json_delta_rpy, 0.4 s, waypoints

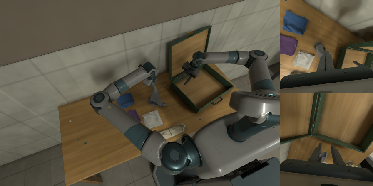R 586 -190 192, 8 17 -98, -94 -32 -13, 41. L 613 69 250, 17 -23 -96, 51 -82 28, 2. Base. Camera 24 374 1168, 51 -17 -84, -37 -93 -4

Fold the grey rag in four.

{"right": {"position": {"x": -0.1, "y": 0.0, "z": 0.1}}, "left": {"position": {"x": -0.1, "y": 35.0, "z": -34.3}, "rotation": {"roll": -5.2, "pitch": 2.1, "yaw": 6.0}, "grip": 0.02}, "base": {"forward": 0.0, "left": -0.3, "turn_left": 0.0}}
